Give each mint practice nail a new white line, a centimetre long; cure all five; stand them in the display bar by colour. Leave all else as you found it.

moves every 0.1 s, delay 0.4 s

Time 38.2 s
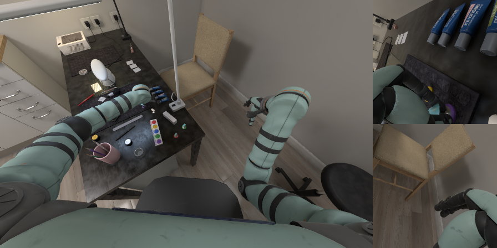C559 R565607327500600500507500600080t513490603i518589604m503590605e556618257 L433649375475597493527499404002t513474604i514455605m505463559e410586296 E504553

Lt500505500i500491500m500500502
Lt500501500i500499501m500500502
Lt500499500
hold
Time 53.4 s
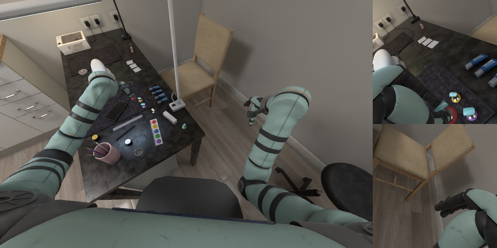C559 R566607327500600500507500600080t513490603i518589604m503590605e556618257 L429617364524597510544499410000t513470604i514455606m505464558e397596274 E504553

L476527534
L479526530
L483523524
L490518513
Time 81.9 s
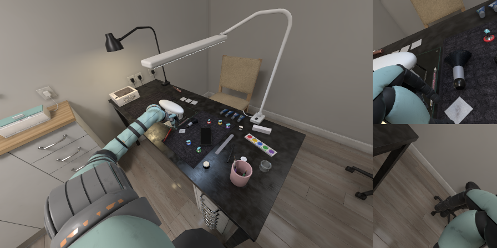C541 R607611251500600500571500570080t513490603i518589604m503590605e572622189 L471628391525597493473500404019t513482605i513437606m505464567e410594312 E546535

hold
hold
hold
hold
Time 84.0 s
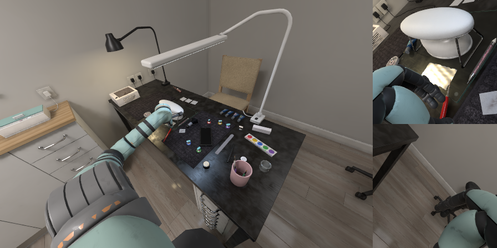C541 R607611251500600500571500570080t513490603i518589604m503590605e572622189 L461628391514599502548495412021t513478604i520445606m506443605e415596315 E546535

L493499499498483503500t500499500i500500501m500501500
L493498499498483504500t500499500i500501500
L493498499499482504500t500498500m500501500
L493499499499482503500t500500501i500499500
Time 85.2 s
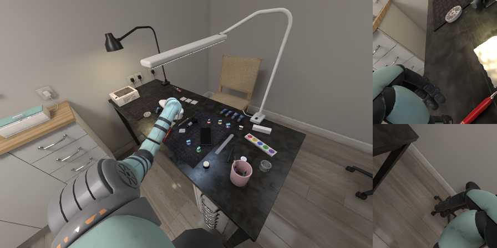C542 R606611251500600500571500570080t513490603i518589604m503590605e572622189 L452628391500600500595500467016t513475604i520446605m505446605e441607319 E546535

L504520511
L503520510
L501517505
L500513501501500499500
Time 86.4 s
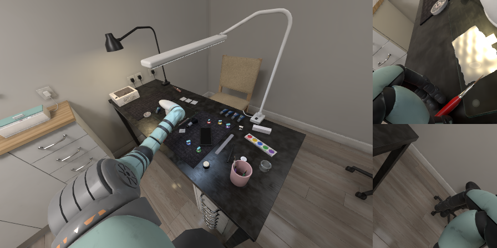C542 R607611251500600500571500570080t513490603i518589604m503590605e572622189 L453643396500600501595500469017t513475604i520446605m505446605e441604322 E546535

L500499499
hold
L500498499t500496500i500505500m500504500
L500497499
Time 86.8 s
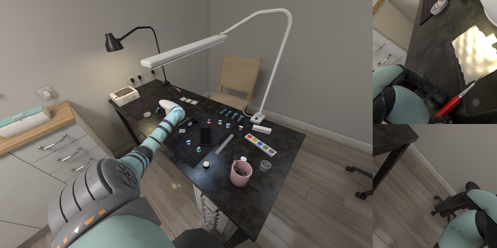C541 R607611251500600500571500570080t513490603i518589604m503590605e572622189 L453643396500600501595500468017t513475604i520446605m505446605e440604322 E546535

L500496499i500506500m500504501
Lt500496501i500506500m500504501
Lt500496500i500506500m500505500
Lt500501500i500503500m500506500
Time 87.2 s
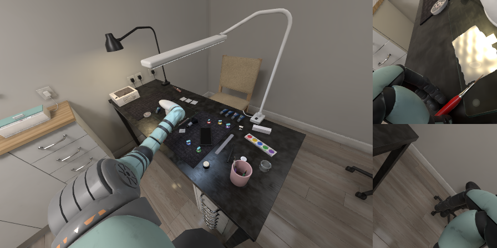C541 R607611251500600500571500570080t513490603i518589604m503590605e572622189 L453643396500600501595500468015t513475604i520447606m505447605e440604322 E546535

Lt500496499i499503499m500502499
Lt501490497i499504498m500502498
Lt501487496i499504498
L500492499m499503498
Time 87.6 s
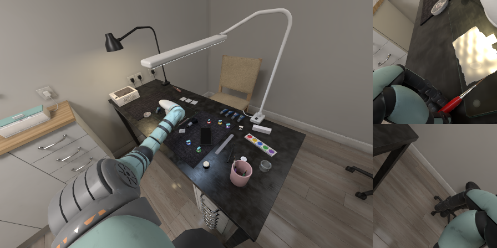C541 R607611251500600500571500570080t513490603i518589604m503590605e572622189 L453642396500600501595500468006t513472605i520454606m506452606e441604322 E546535

L500482499500501501500t501490497i499505498m499504498
L500479501499505504500
L499484504499510507500i499506498
L498490506499513509500e490488507
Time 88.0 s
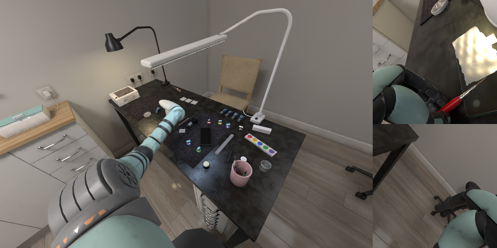C542 R607611251500600499571500570080t513490603i518589604m503590605e572622189 L453642396500600501595500468005t513470605i520454606m506452605e441604322 E546535

L498494506498514510500e489487507
L498495506498514509500
L498494506499514509500
L499494506499514509500
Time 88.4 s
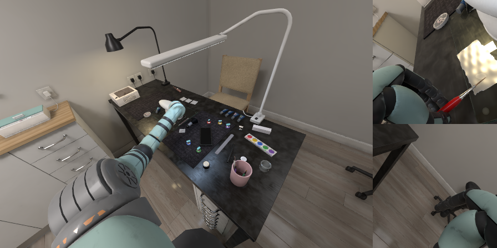C541 R607611251500600500571500570080t513490603i518589604m503590605e572622189 L453635398493600500591507459005t513470605i520454606m505452605e440603323 E546535

L499495505498514510500
L498495505498514510500
L498494506499515509500
L498494506499515509500
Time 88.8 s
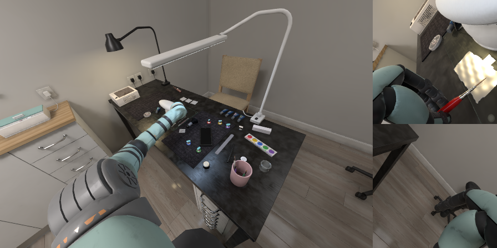C541 R607612251500600499571500570080t513490603i518589604m503590605e572622189 L452633401478597501578518440005t513470605i521454606m505452605e436598326 E546535

L498494505499514509500
L498495505499514509500
L498495505498514509500
L498495505498514509500
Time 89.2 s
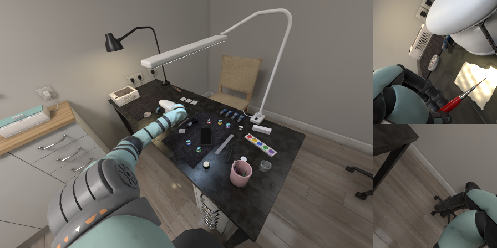C541 R607612251500600500571500570080t513490603i518589604m503590605e572622189 L450632404464593505559527424005t513470605i521454606m505452605e431594327 E546535

L498495506499514509500e491485504
L498494506499514509500
L498494505498514509500
L498495505498514509500
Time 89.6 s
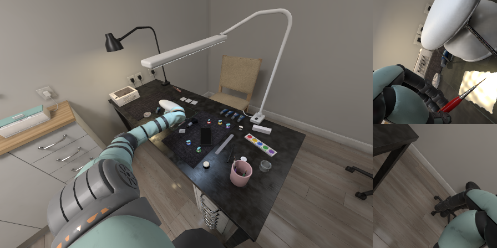C541 R607612251500600500571500570080t513490603i518589604m503590605e572622189 L449630408452587511537532412004t513470605i521454606m505452605e427589328 E546535

L498495505499514510500
L498495505499514509500
L497495505498515509500
L497494505498515509500
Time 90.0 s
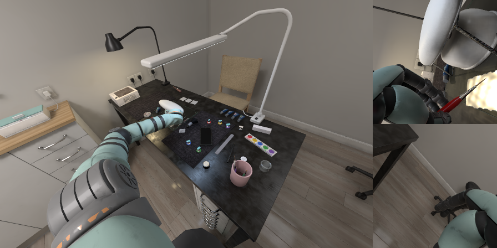C542 R607611251500600500571500570080t513490603i518589604m503590605e572622189 L448629411443580521512533406004t513470605i521454606m505452605e423583329 E546535

L497494505499514509500
L497495504499514509500
L497496504498514510500
L498496504499511507500
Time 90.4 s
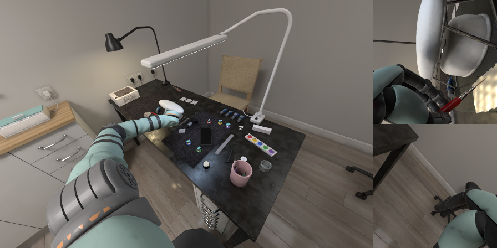C542 R607611251500600500571500570080t513490603i518589604m503590605e572622189 L447627414438571532486530406004t513470605i521454606m505452605e420577330 E546535

L499496501500505503500
hold
hold
L500499496500500498500
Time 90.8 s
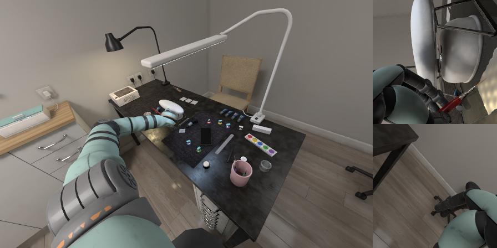C542 R607611251500600500571500570080t513490603i518589604m503590605e572622189 L446626417436563544463524411004t513470605i521454606m505452605e417571330 E546535

L499500493500499497500
L499503494
L500507497
L502510498
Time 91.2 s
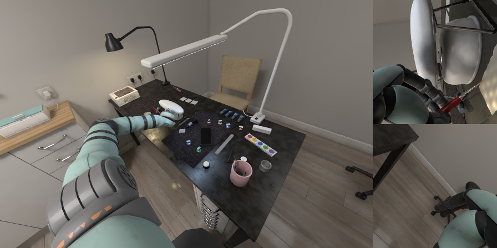C542 R607611251500600499571500570080t513490603i518589604m503590605e572622189 L446625417436562546460524411004t513470605i521454606m505452605e416570330 E546535

L503509498
L502504499
hold
L500498500
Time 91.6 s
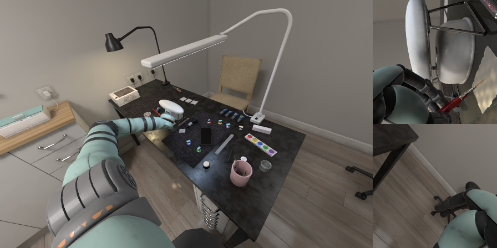C541 R607611251500600500571500570080t513490603i518589604m503590605e572622189 L446629416437564545461525411004t513470605i521454606m505452605e415571329 E546535

L500498501
L500498502
Lt502490497i498507498m500503499
hold
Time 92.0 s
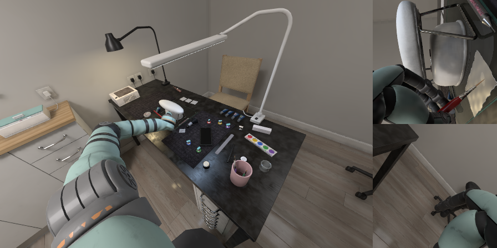C542 R607611251500600500571500570080t513490603i518589604m503590605e572622189 L446631416437564545461525411004t513470605i521454606m505452605e416574329 E546535

L500497497
L499497496
L499498496
L500498498
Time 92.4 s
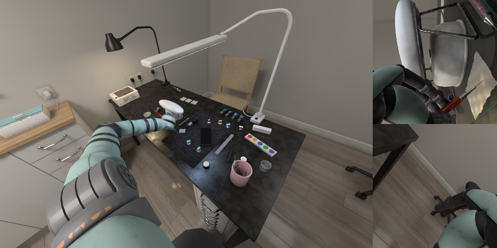C542 R607611251500600499571500570080t513490603i518589604m503590605e572622189 L446631417437564545461525411005t513470605i520454606m505452605e417574329 E546535

L500498501
L501498502e504498503
L501498501
L500497499
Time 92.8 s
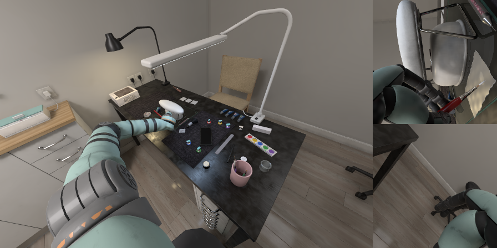C542 R607611251500600500571500570080t513490603i518589604m503590605e572622189 L446631416437564545461525411005t513471605i520455606m505452605e416574329 E546535

L499497497
L499493497
L499488498
L501481496
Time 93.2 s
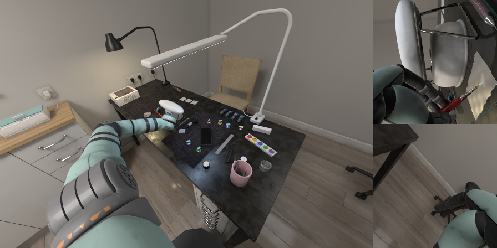C542 R607611251500600499571500570080t513490603i518589604m503590605e572622189 L446631417437564545461525411005t513471605i520455606m505452605e417573330 E546535

L506477490
L518483478499500500500
L529491468498500501500
L537496467498499501500
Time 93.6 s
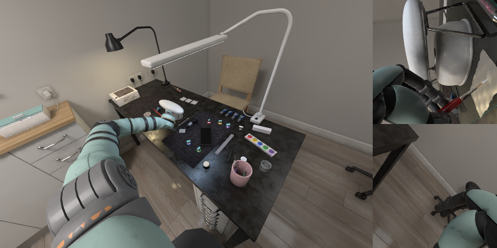C542 R607611251500600499571500570080t513490603i518589604m503590605e572622189 L446628416437564545461525411005t513471605i520455606m505452605e416572330 E546535

L541497470498499501500e516522504
L545496475498499501500e524525506
L548496481498499501500
L550496486497500501500
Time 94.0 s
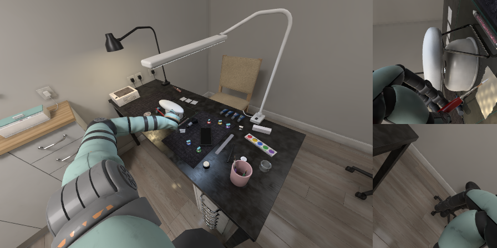C541 R607611251500600500571500570080t513490603i518589604m503590605e572622189 L456622406437564544461523411005t513471605i520455606m505452605e415569329 E546535

L550496489497500501500
L551496490498500501500
L551496490498500501500e548517505
L550495490498500501500e549512504
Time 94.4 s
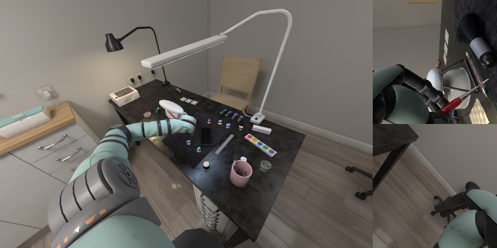C541 R607612251500600499571500570080t513490603i518589604m503590605e572622189 L476622397436565541462519410005t513471605i520455606m505452605e424580331 E546535

L550495491498500501500e551509501
L550496495498500501500e553504500
L550496499498500500500e554497499
L550496505498500500500e555489499
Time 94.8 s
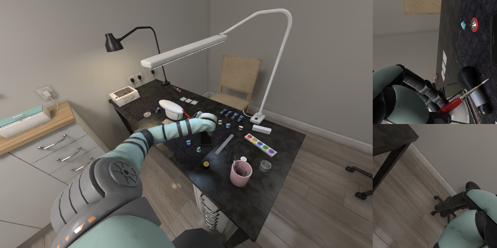C541 R606612251500600499571500570080t513490603i518589604m503590605e572622189 L498621392434565538462515409005t513471605i520455606m505452605e444590333 E546535

L548496511498500500500e555480498
L542497516
L535496517499501499500
L524496514499501499500
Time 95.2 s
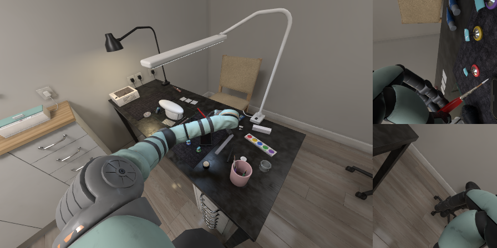C541 R606611251500600500571500570080t513490603i518589604m503590605e572622189 L521620391433566535463511408005t513471605i520455606m505452605e467592333 E546535

L515497509
L507498505
hold
hold
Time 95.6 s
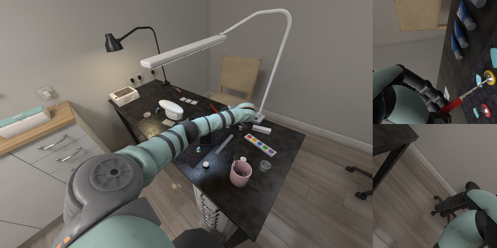C541 R606612251500600500571500570080t513490603i518589604m503590605e571622189 L538619398432566533463508407005t513471605i520455606m505452605e490583331 E546535

hold
hold
hold
L498498499
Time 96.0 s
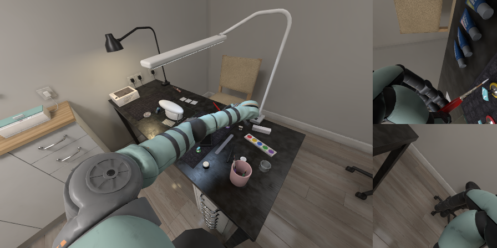C541 R606612251500600500571500570080t513490603i518589604m503590605e571622189 L542619400433566533463508408005t513471605i520455606m505452605e497579329 E546535

L497498499t503490497m500503499
hold
hold
hold
L501503499501499501500
